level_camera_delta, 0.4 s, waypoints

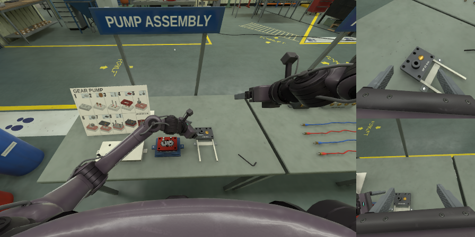R 279 308 358, -8 71 70, 99 0 12, 92. L 97 565 372, 63 68 37, 52 -2 -85, 96. Base. Camera 675, 0 78 62, 100 0 0

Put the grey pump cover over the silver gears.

R500500500 L557517523502554498500 B500500500
